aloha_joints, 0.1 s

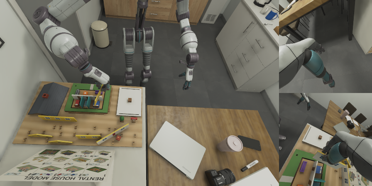R joints 10 61 -8 121 75 -73 -37, 472 -351 942, -1 -16 -99, 42 90 -15, 0, tips 21 48 153, 33 68 155, 10 69 154. L joints -25 28 6 109 29 -46 7, 304 390 620, -14 -9 -99, -99 -3 15, 119, tips 22 14 152, 30 -130 154, 6 -130 154. Torso joints 555. Base. Camera 964 -267 1661, -49 17 -85, 20 98 8
[-0.437, 0.487, 0.108, 1.904, 0.507, -0.798, 0.114, 1.00, 0.022, 0.014, 0.152, 0.030, -0.130, 0.154, 0.006, -0.130, 0.154, 0.177, 1.068, -0.139, 2.113, 1.310, -1.273, -0.638, 0.00, 0.021, 0.048, 0.153, 0.033, 0.068, 0.155, 0.010, 0.069, 0.154, 0.555, 0.000, 0.000, 0.000]

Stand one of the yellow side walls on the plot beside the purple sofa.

[-0.436, 0.487, 0.107, 1.904, 0.507, -0.798, 0.115, 1.00, 0.022, 0.014, 0.152, 0.030, -0.130, 0.154, 0.006, -0.130, 0.154, 0.190, 1.067, -0.209, 2.138, 1.324, -1.306, -0.761, 0.00, 0.025, 0.077, 0.142, 0.030, 0.053, 0.149, 0.008, 0.056, 0.147, 0.555, 0.000, 0.000, 0.000]
